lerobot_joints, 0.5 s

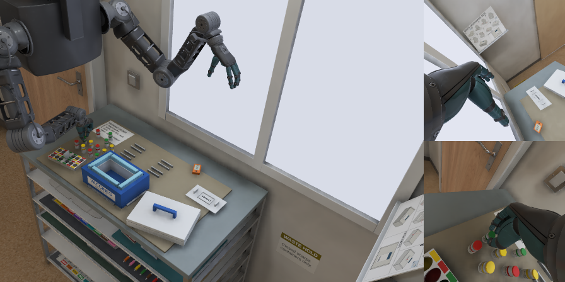R joints 31 12 -123 102 25 -39 -6, -31 83 61, -1 0 -100, -54 84 0, 18, tips 15 30 125, 24 63 125, 6 63 126, -10 40 66. L joints 37 18 7 114 19 -114 1, 546 342 526, 0 0 -100, -100 0 0, 96, tips 15 12 123, 21 -106 124, 4 -106 125, -13 -107 122. Torso joints 681. Base. Camera 1332 -798 1270, -45 66 -60, 77 63 11
{"right_j1.pos": 31.4, "right_j2.pos": 12.4, "right_j3.pos": -123.0, "right_j4.pos": 102.5, "right_j5.pos": 24.8, "right_j6.pos": -38.8, "right_j7.pos": -6.1, "right_grip.pos": 18, "right_thumb_x.pos": 15.2, "right_thumb_y.pos": 30.5, "right_thumb_z.pos": 124.5, "right_index_x.pos": 23.9, "right_index_y.pos": 63.3, "right_index_z.pos": 125.4, "right_middle_x.pos": 5.9, "right_middle_y.pos": 62.9, "right_middle_z.pos": 125.7, "right_ring_x.pos": -10.0, "right_ring_y.pos": 40.2, "right_ring_z.pos": 65.8, "left_j1.pos": 36.6, "left_j2.pos": 17.6, "left_j3.pos": 7.5, "left_j4.pos": 113.8, "left_j5.pos": 19.3, "left_j6.pos": -114.5, "left_j7.pos": 0.6, "left_grip.pos": 100, "left_thumb_x.pos": 15.0, "left_thumb_y.pos": 12.0, "left_thumb_z.pos": 123.1, "left_index_x.pos": 21.1, "left_index_y.pos": -105.7, "left_index_z.pos": 124.2, "left_middle_x.pos": 4.0, "left_middle_y.pos": -106.2, "left_middle_z.pos": 125.3, "left_ring_x.pos": -12.6, "left_ring_y.pos": -106.9, "left_ring_z.pos": 121.5, "t1.pos": 681.2, "forward.pos": 0.0, "left.pos": 0.0, "turn_left.pos": 0.0}

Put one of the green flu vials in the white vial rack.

{"right_j1.pos": 31.2, "right_j2.pos": 12.2, "right_j3.pos": -123.1, "right_j4.pos": 101.9, "right_j5.pos": 24.8, "right_j6.pos": -38.3, "right_j7.pos": -6.2, "right_grip.pos": 0, "right_thumb_x.pos": 16.1, "right_thumb_y.pos": 39.7, "right_thumb_z.pos": 122.2, "right_index_x.pos": 23.2, "right_index_y.pos": 57.3, "right_index_z.pos": 123.9, "right_middle_x.pos": 6.0, "right_middle_y.pos": 56.2, "right_middle_z.pos": 123.5, "right_ring_x.pos": -10.0, "right_ring_y.pos": 40.3, "right_ring_z.pos": 65.2, "left_j1.pos": 36.6, "left_j2.pos": 17.6, "left_j3.pos": 7.4, "left_j4.pos": 113.8, "left_j5.pos": 19.3, "left_j6.pos": -114.5, "left_j7.pos": 0.6, "left_grip.pos": 100, "left_thumb_x.pos": 15.0, "left_thumb_y.pos": 12.0, "left_thumb_z.pos": 123.1, "left_index_x.pos": 21.1, "left_index_y.pos": -105.7, "left_index_z.pos": 124.2, "left_middle_x.pos": 4.0, "left_middle_y.pos": -106.2, "left_middle_z.pos": 125.3, "left_ring_x.pos": -12.6, "left_ring_y.pos": -106.9, "left_ring_z.pos": 121.5, "t1.pos": 681.2, "forward.pos": -0.3, "left.pos": 0.0, "turn_left.pos": 0.0}
